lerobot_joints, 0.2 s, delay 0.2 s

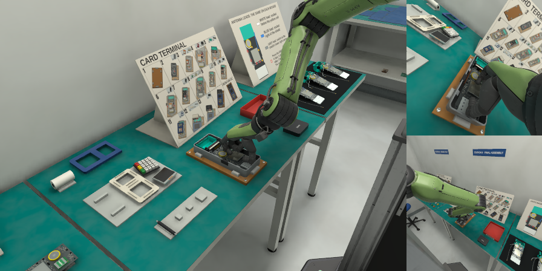R joints -46 47 110 -74 122, 167 -470 844, 1 1 -100, 1 -100 -1, 23, tips 17 20 106, 17 73 108, 6 43 74, -10 40 66. Torso joints 844. Base. Camera 804 -78 1443, -63 -52 -57, -64 77 0
{"j1.pos": -46.3, "j2.pos": 47.3, "j3.pos": 110.3, "j4.pos": -74.3, "j5.pos": 121.9, "grip.pos": 24, "thumb_x.pos": 16.5, "thumb_y.pos": 20.2, "thumb_z.pos": 106.3, "index_x.pos": 16.5, "index_y.pos": 73.3, "index_z.pos": 107.9, "middle_x.pos": 6.4, "middle_y.pos": 43.4, "middle_z.pos": 73.8, "ring_x.pos": -9.7, "ring_y.pos": 40.3, "ring_z.pos": 66.0, "t1.pos": 844.4, "forward.pos": 0.0, "left.pos": 0.0, "turn_left.pos": 0.0}

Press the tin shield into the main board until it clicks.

{"j1.pos": -46.3, "j2.pos": 47.3, "j3.pos": 110.3, "j4.pos": -74.3, "j5.pos": 121.9, "grip.pos": 25, "thumb_x.pos": 16.5, "thumb_y.pos": 20.7, "thumb_z.pos": 106.9, "index_x.pos": 16.5, "index_y.pos": 74.3, "index_z.pos": 106.9, "middle_x.pos": 6.5, "middle_y.pos": 43.5, "middle_z.pos": 73.7, "ring_x.pos": -9.8, "ring_y.pos": 40.2, "ring_z.pos": 65.8, "t1.pos": 844.2, "forward.pos": 0.0, "left.pos": 0.0, "turn_left.pos": 0.0}
